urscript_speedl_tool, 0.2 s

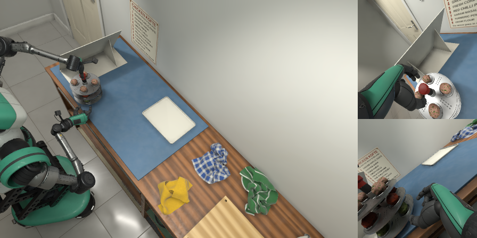R -409 1298 814, 0 33 94, 100 0 0, 29, tips 15 16 124, 15 78 126, 6 43 74, -10 40 66, -21 39 59. L -413 1108 933, -1 100 4, 33 4 -94, 56, tips 15 -12 124, 24 -82 126, 6 -83 125, -10 -40 66, -21 -39 60. Base. Camera 1354, 11 85 51, 99 -13 0

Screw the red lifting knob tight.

speedl(in_tool([0.000, -0.001, -0.002, 0.00, 0.00, 0.00]), a=5) # right
rq_move(177) # right
set_thumb([0.000, 0.000, 0.000]) # right
set_index([0.000, 0.000, 0.000]) # right
set_middle([0.000, 0.000, 0.000]) # right
set_ring([0.000, 0.000, 0.000]) # right
set_little([0.000, 0.000, 0.000]) # right
speedl(in_tool([0.001, 0.002, 0.072, 0.00, 0.00, 0.00]), a=5) # left
rq_move(107) # left
set_thumb([0.000, 0.000, 0.000]) # left
set_index([0.000, 0.000, 0.000]) # left
set_middle([0.000, 0.000, 0.000]) # left
set_ring([0.000, 0.000, 0.000]) # left
set_little([0.000, 0.000, 0.000]) # left
set_base([0.000, 0.000, 0.00])
